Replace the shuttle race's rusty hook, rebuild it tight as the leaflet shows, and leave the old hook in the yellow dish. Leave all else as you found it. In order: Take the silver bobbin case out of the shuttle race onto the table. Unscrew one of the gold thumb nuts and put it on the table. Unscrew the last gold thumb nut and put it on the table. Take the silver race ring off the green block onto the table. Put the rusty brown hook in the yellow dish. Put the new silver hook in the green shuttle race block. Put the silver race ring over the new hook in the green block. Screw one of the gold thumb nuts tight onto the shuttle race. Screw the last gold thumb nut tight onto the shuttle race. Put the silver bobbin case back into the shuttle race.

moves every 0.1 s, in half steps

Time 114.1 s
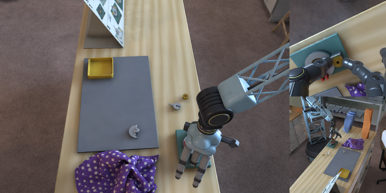C553 R551717358500600501457501410018t500478675i530598675m500520678r470596676e640575361

R503500501500406500500e524532542
R503502501500408500500
R503500501500410500500
R503500501500410500500e520536539
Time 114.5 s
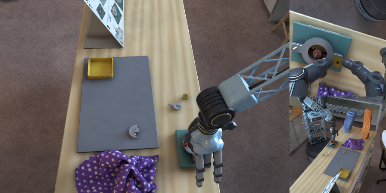C553 R551717358500600501526501403018t500478675i530598675m500519678r470595677e645581369

R503502501500410500500
R501502502500412500500
R503502501502414499500e514538533
R503502501500420500500
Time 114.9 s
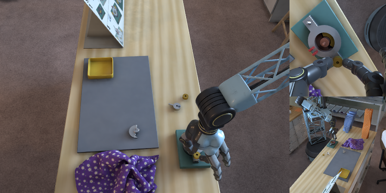C553 R551717358500600501585501448018t500478675i530598675m500519678r470595677e649590377

R501502502500432500500
R501500502500452500500
R501500502500478500500
R503496501
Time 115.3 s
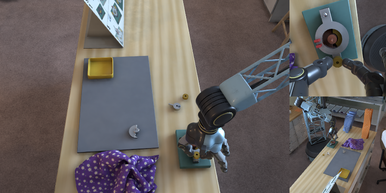C553 R551717358499600501597501475018t500478675i530598675m500519678r470595677e650594381

R503492501
R501488502
R500486500
R500488500
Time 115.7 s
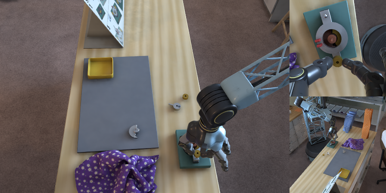C553 R551715358500600501597501474018t500478675i530598675m500519678r470595677e651593380

hold
hold
R499500498
hold
hold
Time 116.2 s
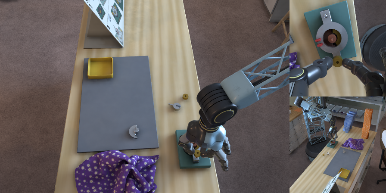C553 R551714358500600501597501474018t500478675i530598675m500519678r470595677e651592380

R500472500
R500448504500508500500e516476488
R501444522500540500500e517468481
R501460546499574498500e511464475
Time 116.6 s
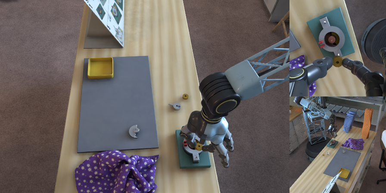C553 R551705362500600501589501455018t500478675i530598675m500519678r470595677e654587377

R498482557500594500500e500468475
R498502561500602500500e492474477
R499512563500604500500e486480480
R497516564500604500500e481486483
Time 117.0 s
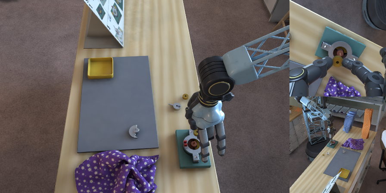C553 R551705375500600500532500405018t500478675i530598675m500519678r470595677e653582373

R498516561502604499500e477488483
R498518561502604499500
R498518561501604502500
R499516563501604502500
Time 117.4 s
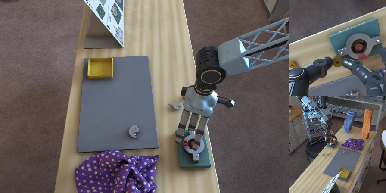C553 R551710388500600500455500411018t500478675i530598675m500519678r470595677e648580369

R499518563502604499500e474502490
R499522563502604499500
R499532560500598500500
R498544554501588502500
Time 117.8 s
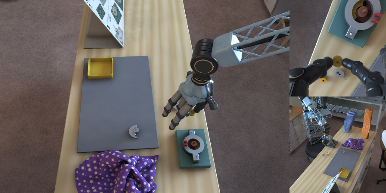C553 R551715402500600500406500467018t500478675i530598675m500519678r470595677e641581368

R498556538503564501500
R499562519502532499500
R500554504500510500500
R500538500
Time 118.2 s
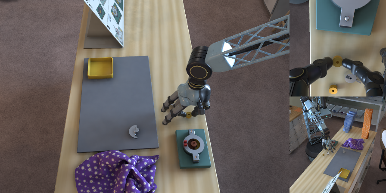C553 R550728406501600500401501490018t500478675i530598675m500519678r470595677e635587370

R501522497
R501508497
hold
hold
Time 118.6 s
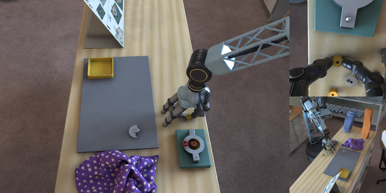C553 R550729406500600500401500489018t500478675i530598675m500519678r470595677e634589370

hold
Rt500505499m500493498
Rt500501500m500499500
Rt500499500m500501500
hold
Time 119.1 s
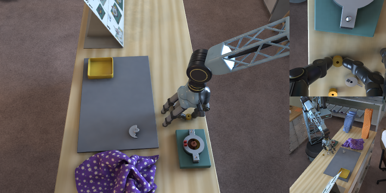C553 R550729406500600500401500489020t500477676i530598675m500520678r470595677e634588370

Rt500499500m500500499
Rt500498500m500501500
Rt500494500i500502499m500505500r500502499
Rt500489500i500514492m500511500r500516491
Rt500484500i500516490m500513500r500519489
Rt500481499i500516490m500513500r500519488
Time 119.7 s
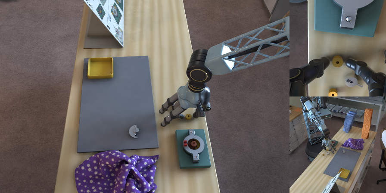C553 R550729406500600500401500489039t500468676i530608670m500530678r470606671e634589370

Rt500482499i500513490m500511500r500515489
Rt500488500i500511491m500511500r500512491
Rt500492500i500506495m500512500r500509493
Rt500492501i500509492m500513500
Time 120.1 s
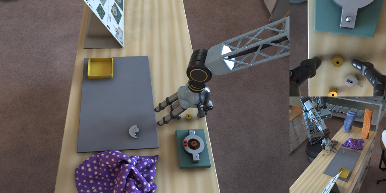C553 R550729406500600500401500489068t500451675i530618663m500543678r470623659e634589370

Rt500491500i500508493m500513500
Rt500494500i500504496m500510500r500501499
Rt500496500m500505500
Rm500501500
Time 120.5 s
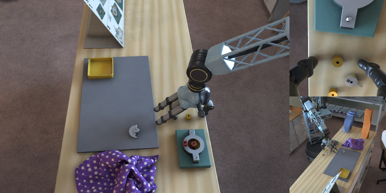C553 R550729406500600500401500489088t500444676i530624657m500555678r470624657e634589370

hold
hold
R500488500e508496502
R500466500e514484497
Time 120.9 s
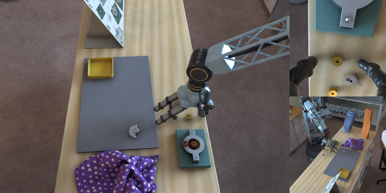C553 R550728406500600501401500489088t500443676i530625657m500555678r470624657e634588370

R500444488500502500500e517466481
R500432463500508500500e514452464
R500440431500522500500e507440448
R502458398500542500500e494436432
